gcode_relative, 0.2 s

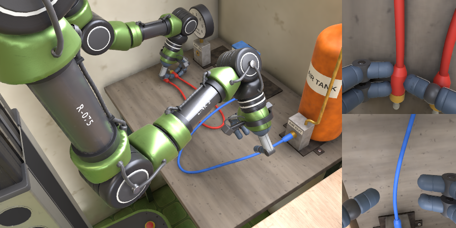R 448 -143 122, 4 11 -99, -10 99 10, 38, tips 0 -29 129, 12 27 130, -12 27 130. L 448 343 2, 9 13 -99, -98 -18 -12, 10, tips 0 13 127, 12 -14 130, -12 -14 130. Base. Camera 111 -561 794, 22 66 -72, 91 -41 -11

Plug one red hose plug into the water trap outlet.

T1 G91 G1 X0.0 Y0.0 Z0.0 A0.0 B0.0 C0.0 S38.6
T2 G91 G1 X0.3 Y0.5 Z1.3 A-0.1 B-0.2 C-0.3 S0.0
T2 M100 (thumb) 0.0 -10.8 -9.6
T2 M100 (index) 0.0 8.9 -5.7
T2 M100 (middle) 0.0 9.3 -6.1
